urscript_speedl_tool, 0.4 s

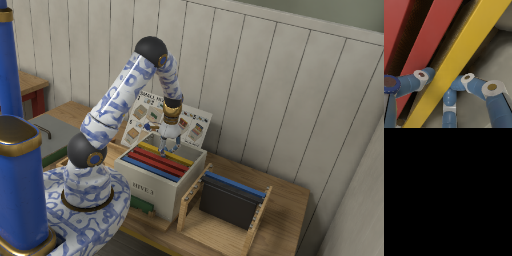R 4 793 1178, -1 100 1, 42 -1 91, 15, tips 0 -27 146, 7 7 143, -7 7 143. Base. Camera 1714, 7 49 87, 99 -14 0

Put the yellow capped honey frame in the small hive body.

speedl(in_tool([-0.001, 0.000, 0.022, 0.00, 0.00, 0.00]), a=5)
rq_move(255)
set_thumb([0.000, 0.000, 0.000])
set_index([0.000, 0.000, 0.000])
set_middle([0.000, 0.000, 0.000])
set_base([0.000, 0.000, 0.000])
